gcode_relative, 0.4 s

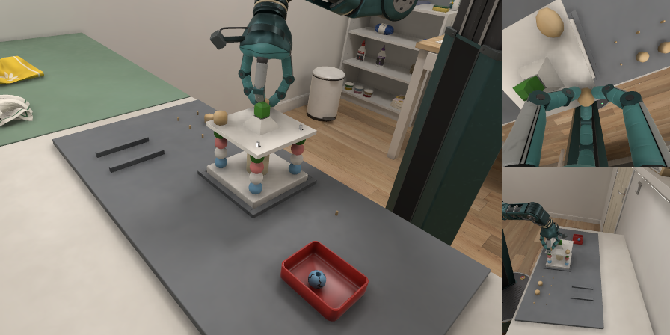R 400 183 153, 0 -1 -100, -18 -98 1, 20, tips 0 -18 151, 16 9 151, -17 10 152. Base. Camera 425 835 429, -1 -83 -56, -100 -2 5

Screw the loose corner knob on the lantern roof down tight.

G91 G1 X-0.1 Y-0.1 Z-0.1 A0.2 B-0.1 C-31.8 S19.3
M100 (thumb) 0.0 -11.9 5.8
M100 (index) 15.6 8.5 9.0
M100 (middle) -16.9 9.9 9.9
